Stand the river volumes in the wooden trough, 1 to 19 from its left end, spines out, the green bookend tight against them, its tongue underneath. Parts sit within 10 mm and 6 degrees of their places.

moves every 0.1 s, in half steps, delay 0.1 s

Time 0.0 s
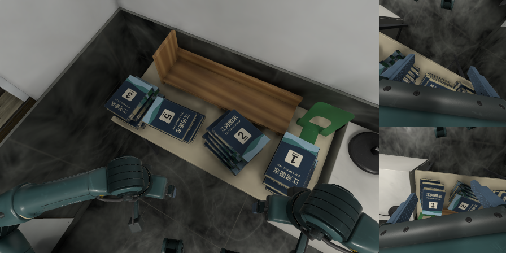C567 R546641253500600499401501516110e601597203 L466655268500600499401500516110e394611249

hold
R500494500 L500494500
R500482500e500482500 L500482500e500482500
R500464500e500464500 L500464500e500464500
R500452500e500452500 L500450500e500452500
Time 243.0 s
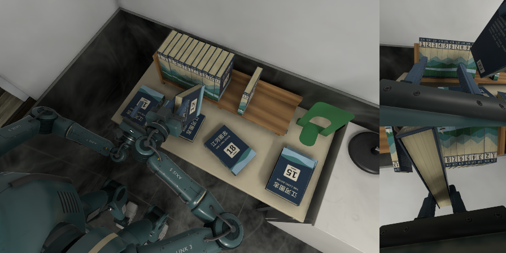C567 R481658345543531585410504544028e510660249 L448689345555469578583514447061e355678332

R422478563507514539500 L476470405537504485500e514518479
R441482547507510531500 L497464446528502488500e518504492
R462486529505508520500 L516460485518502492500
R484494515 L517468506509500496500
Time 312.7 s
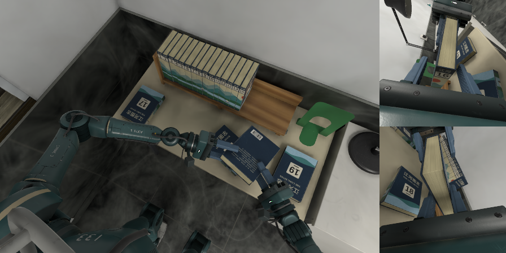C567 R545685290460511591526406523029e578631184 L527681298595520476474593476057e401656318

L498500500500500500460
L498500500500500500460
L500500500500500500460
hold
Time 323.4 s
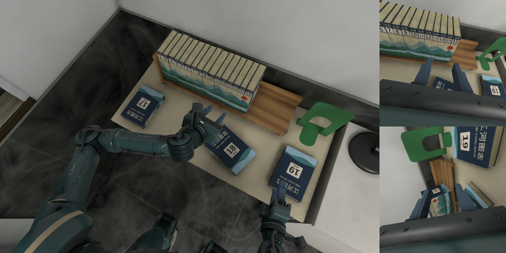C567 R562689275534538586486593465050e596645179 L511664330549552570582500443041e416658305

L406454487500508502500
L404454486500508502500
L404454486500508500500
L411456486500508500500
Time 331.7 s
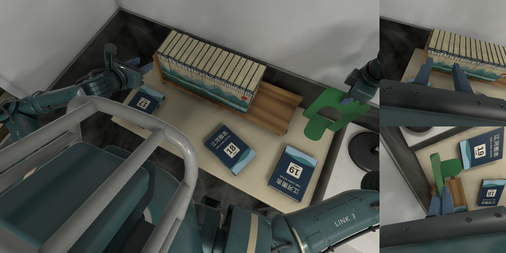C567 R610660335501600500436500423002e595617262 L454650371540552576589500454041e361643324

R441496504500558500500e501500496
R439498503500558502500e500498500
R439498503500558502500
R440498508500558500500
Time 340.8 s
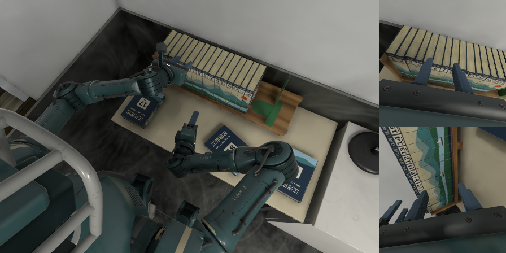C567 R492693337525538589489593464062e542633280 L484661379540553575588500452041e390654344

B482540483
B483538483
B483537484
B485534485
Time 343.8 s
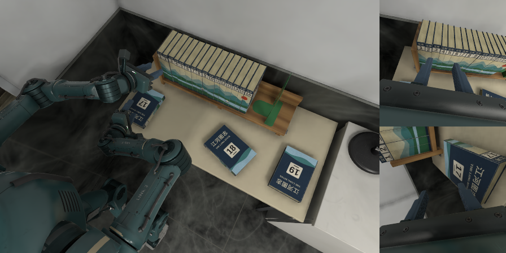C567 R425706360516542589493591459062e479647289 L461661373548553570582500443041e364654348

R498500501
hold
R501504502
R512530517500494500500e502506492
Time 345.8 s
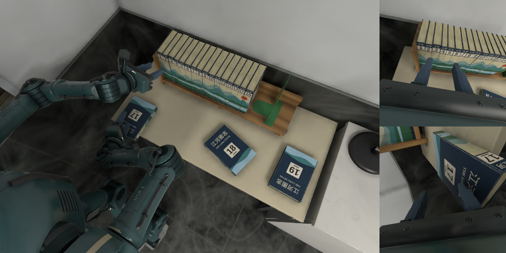C567 R417714350509542590496591459062e476653287 L461661373548553570582500443041e363653348

R450486454e473506508
R434494442e457518508
R440496446e455522505
R461498465
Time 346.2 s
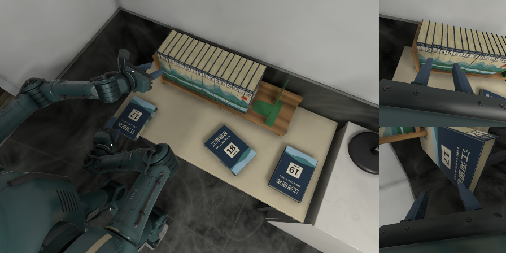C567 R407712341509542590496591458062e471655288 L461661373548553570582500443041e363653348

R486500488
hold
R500500500
R500504500
R500520498511500499500e493530486
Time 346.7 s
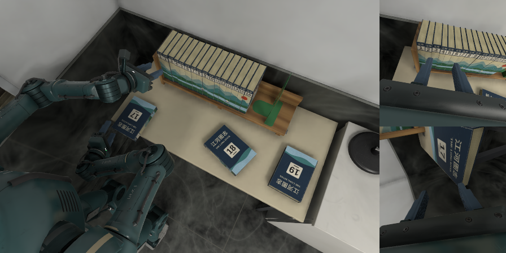C567 R404712338509542590496591458062e467657289 L461661373548553570582500443041e363653348

R501538496523500498500e489558470
R502550492530500497500e484572459
R502548492532498498500e480570456
R500548492532498498500e479564453
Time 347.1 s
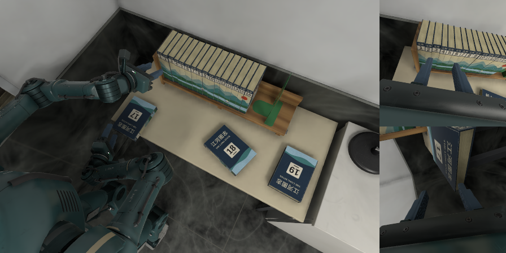C567 R404719337509527596497596473062e464670281 L461661373548553570582500443041e363653348

R500546494530498497500e474560454
R499528510517498498500e484540465
R503512530e495522478
R506502541500500500500e501512488
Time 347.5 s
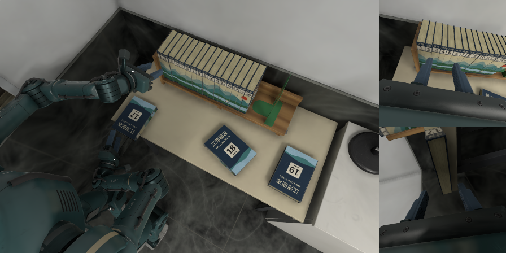C567 R404727337509511599499599489062e461678275 L461661373548553570582500443041e363653348

R504502540e498510491
R504502540
R505500538
R502500525
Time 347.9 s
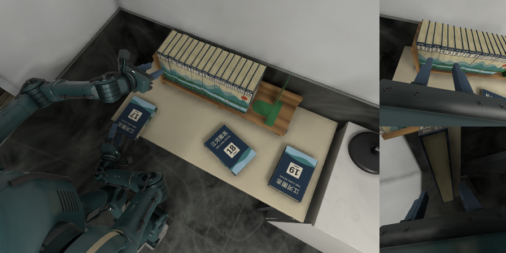C567 R405727347509511599499599489062e460680273 L461661373548553570582500443041e363653348

hold
hold
R500500500500500500460
R502500500500500500460
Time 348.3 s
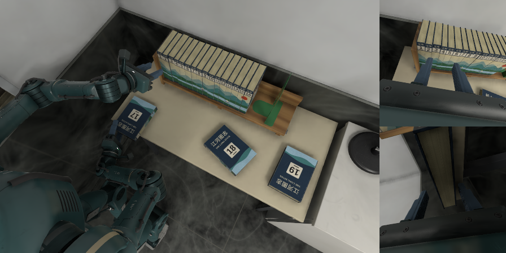C567 R405727349509511599499599489062e459680274 L461661373548553570582500443041e363653348

R500500500500500500460
R500500500500500500460
R500498500500500500460
hold
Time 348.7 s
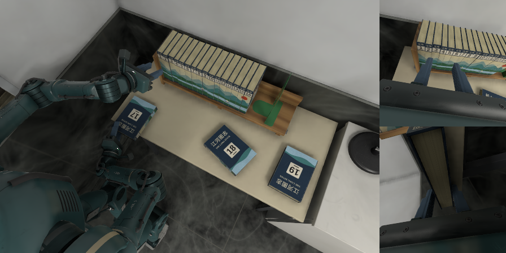C567 R405728349509511599499599489028e459680274 L461661373548553570582500443041e363653348

hold
R500504500498500500500
R500504500
hold
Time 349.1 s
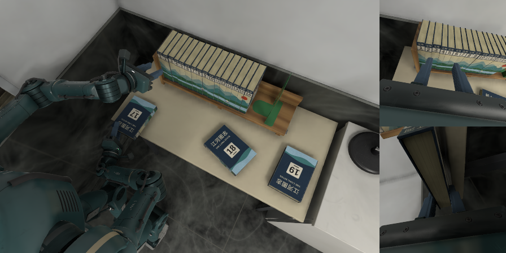C567 R405727349508509599499600491026e459680274 L461661373548553570582500443041e363653348

hold
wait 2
R500504500
hold
hold
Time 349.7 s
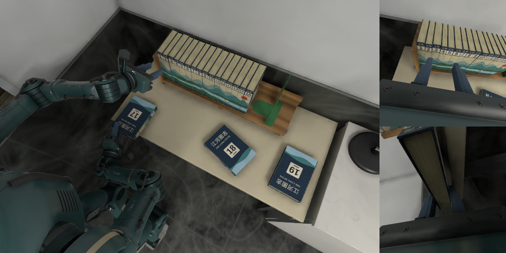C567 R405727349508508599499600492026e459680274 L461661373548553570582500443041e363653348

R498504500
hold
R500500502
R502480507
R510456517496500501500
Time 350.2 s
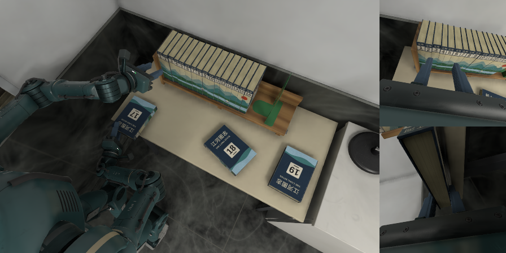C567 R405727349509509599499600491026e460679274 L461661373548553570582500443041e363653348

R528444544506500500500
R548442564520502501500 L500500500500500500521
R570444534519506513500e546474507 L500502500
R582444486512508526500e577476491 L500504502
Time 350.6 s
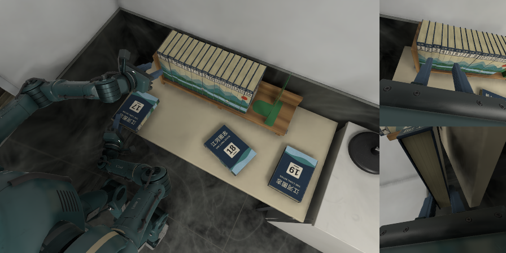C567 R410718357509506599497600495026e464675277 L461661373548553570582500443041e363653348

R591442459509510531500e593478474 L498506500
R591442457510510533500e589480465 L498506500
R591442459510512533500e587478458 L498506501
R591442459508510533500e582476453 L498506501
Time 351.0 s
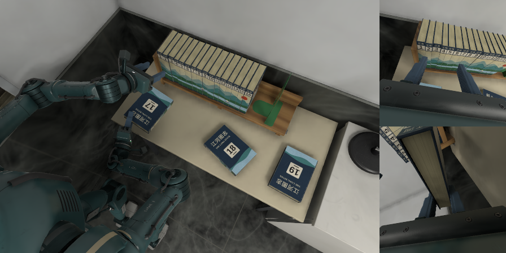C567 R428707352515503599475597501026e482671272 L461662373548553570582500443062e363653348

R593442460508510533500e579474448 L498506501
R593442460508510533500e574470442 L500504500
R591446459509512531500e569468439 L498506500502500499500
R591446459509510531500e564464436 L499508498507500498500
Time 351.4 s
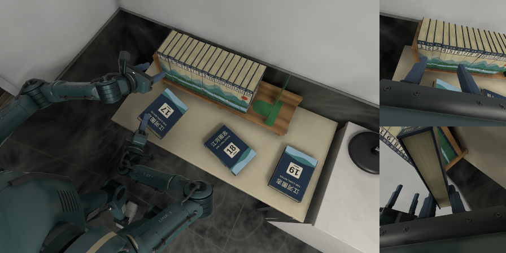C567 R449694342522505597448585507026e503663258 L460664374548553570582500443062e362654347

R587448464507510529500e560462433 L495510495514500495500
R587450466506508526500e553460429 L495510488523500491500
R582452471507508520500e546458433 L492514483534500488500
R581456473508508518500e539458434 L491516477543502484500
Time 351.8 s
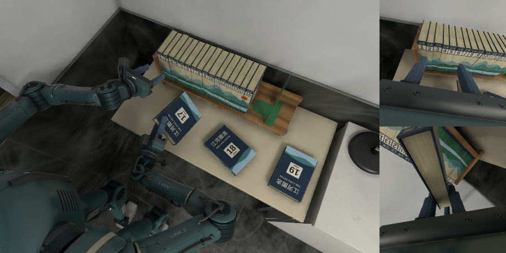C567 R468684335527507596432572514026e515654243 L459666372550541576582503444062e359658346

R578456478506506518500e533456436 L488518472548502481500
R568458482505506520500e527458443 L486516467551502480500
R549454496506508524500 L483516461550502482500
R526454511505510528500 L476520457546502483500
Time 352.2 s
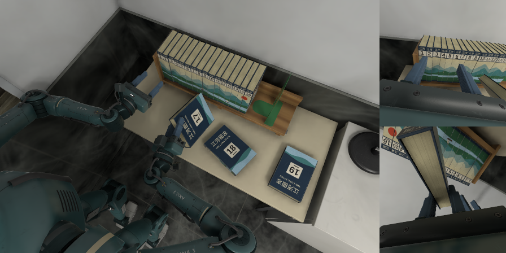C567 R483675331530509595422560519026e520646232 L457669366555507583583511445062e355667342

R495450530508512535500 L469520451541500484500
R470450546508512541500 L465520444539500485500
R450448560509514546500e476510589 L462520439534502486500
R440446567511514548500e464512602 L458520438532502487500
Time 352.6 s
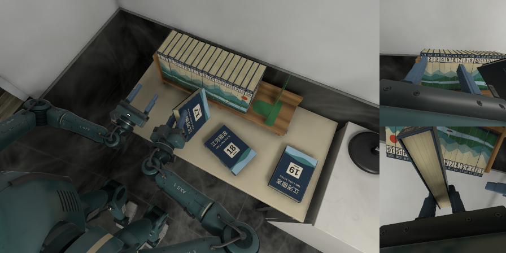C567 R481666338535516592411535528026e518646243 L451673355554477581584517449062e351673337

R431444567510514550500e453512606 L456520437532500487500
R431446567510514552500e443514601 L457522435532500487500
R434448566510514550500e439510594 L462518439532502487500
R439452561509514546500e438508583 L467514450530502489500
